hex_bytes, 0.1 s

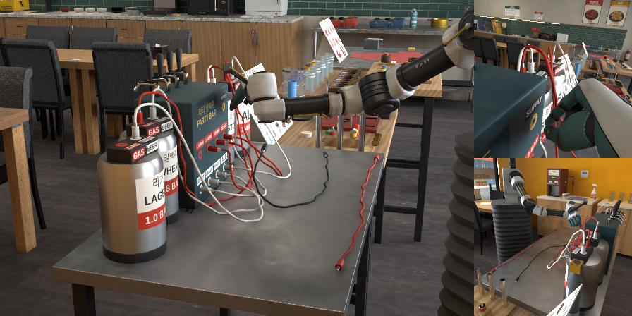R -14 386 1766, -48 73 48, 24 -42 88, 0, tips 13 40 124, 17 52 125, 7 44 69, -10 41 61, -21 40 56. Base. Camera 630, 0 30 95, 100 0 0

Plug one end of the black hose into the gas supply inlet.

77D8027AA7AE7B4749E458027DF7FF7FF8237FE7F37FF80580080C81E7FF80080F800800800
